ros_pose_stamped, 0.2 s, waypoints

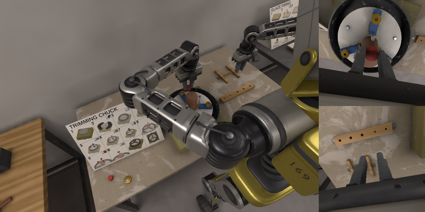R 441 -244 223, 0 0 -100, 0 100 0, 22. L 431 87 279, 0 0 -100, 0 -100 0, 25. Base. Camera -45 385 895, 57 -16 -80, -42 -90 -12
right_pose: {position: {x: 0.4407, y: -0.2444, z: 0.2226}, orientation: {x: -0.002, y: 1.000, z: -0.002, w: 0.000}}
right_gripper: {position: 0.0217}
left_pose: {position: {x: 0.4309, y: 0.0872, z: 0.2795}, orientation: {x: 1.000, y: -0.001, z: -0.001, w: 0.001}}
left_gripper: {position: 0.0246}
base: {forward: 0.0000, left: 0.0000, turn_left: 0.000}

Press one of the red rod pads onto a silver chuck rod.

right_pose: {position: {x: 0.4406, y: -0.2443, z: 0.2226}, orientation: {x: -0.002, y: 1.000, z: -0.001, w: 0.000}}
left_pose: {position: {x: 0.4461, y: 0.0869, z: 0.2695}, orientation: {x: 1.000, y: -0.001, z: 0.002, w: -0.003}}
left_gripper: {position: 0.0000}
base: {forward: 0.0002, left: 0.0000, turn_left: 0.000}
